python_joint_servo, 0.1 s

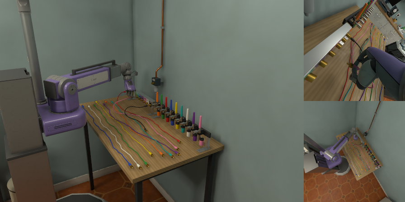R joints -26 90 94 -22 -104 116, 569 181 109, -3 19 -98, -7 -98 -19, 0, tips 17 38 104, 19 57 103, 7 33 70, -8 28 65, -17 31 56. Torso joints 693. Base. Camera -190 -1332 742, 49 79 -36, 85 -53 0
arm.servo_j([-0.451, 1.562, 0.094, -0.382, -1.813, 2.028])
arm.gripper.move(0.000)
arm.move_thumb(0.017, 0.038, 0.104)
arm.move_index(0.019, 0.057, 0.103)
arm.move_middle(0.007, 0.033, 0.070)
arm.move_ring(-0.008, 0.028, 0.065)
arm.move_little(-0.017, 0.031, 0.056)
torso.move(0.693)
base.move(0.000, 0.000, 0.000)

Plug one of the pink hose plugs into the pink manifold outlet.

arm.servo_j([-0.369, 1.517, 0.102, -0.355, -1.786, 2.098])
arm.move_thumb(0.022, 0.063, 0.084)
arm.move_index(0.025, 0.034, 0.084)
arm.move_middle(0.007, 0.032, 0.071)
arm.move_ring(-0.008, 0.028, 0.063)
arm.move_little(-0.016, 0.030, 0.058)
